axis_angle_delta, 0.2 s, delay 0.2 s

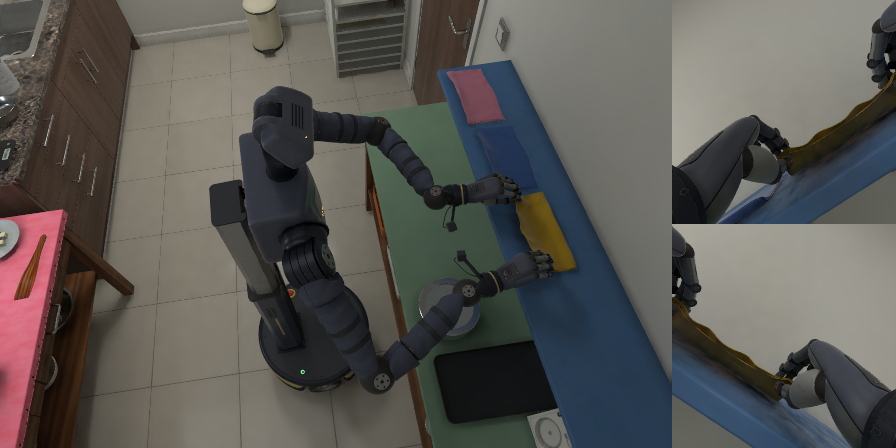R 669 -282 1256, 88 9 -47, 47 8 88, 1, tips 15 42 123, 21 56 125, 4 59 125, -12 53 122, -27 55 109. L 677 -81 1255, 87 -16 -47, -46 12 -88, 0, tips 17 -44 122, 21 -58 125, 4 -55 124, -12 -52 122, -28 -54 109. Base. Camera 100 -701 2378, 5 50 -86, 98 -19 -6

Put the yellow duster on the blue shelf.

right position: -1.0 0.0 -0.3; rotation: -0.08 0.87 0.48 0.1; gripper: 0.1; thumb: 0.0 0.3 -0.1; index: 0.0 -0.3 -0.1; middle: 0.0 -0.2 -0.1; ring: 0.0 0.0 0.0; little: 0.0 0.0 0.0
left position: -1.0 0.0 -0.3; thumb: 0.1 -0.8 -0.3; index: -0.1 0.8 -0.3; middle: -0.1 0.2 -0.1; ring: 0.0 -0.1 0.0; little: 0.0 -0.1 0.0
base: 0.0 0.0 0.0
